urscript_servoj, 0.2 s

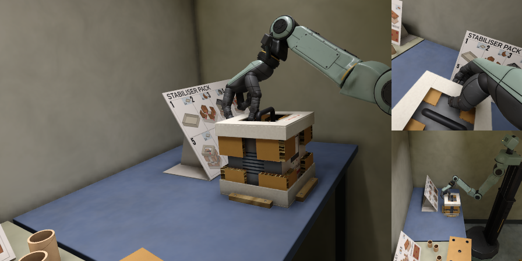R joints 26 15 108 27 -97 -3, 592 -102 191, -7 37 -92, 99 -8 -11, 39, tips 20 27 149, 31 84 150, 8 85 150, -13 50 70. Torso joints 744. Base. Camera 249 681 354, 53 -82 -22, -85 -52 -10
servoj([0.4496, 0.2626, 1.8851, 0.4775, -1.6959, -0.0486])
rq_move(170)
set_thumb([0.020, 0.027, 0.149])
set_index([0.031, 0.084, 0.150])
set_middle([0.008, 0.085, 0.150])
set_ring([-0.013, 0.050, 0.070])
set_torso([0.744])
set_base([0.000, 0.000, 0.0000])

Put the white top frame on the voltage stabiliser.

servoj([0.4495, 0.2551, 1.8735, 0.4760, -1.6777, -0.0581])
rq_move(203)
set_thumb([0.021, 0.034, 0.148])
set_index([0.031, 0.081, 0.149])
set_middle([0.008, 0.083, 0.149])
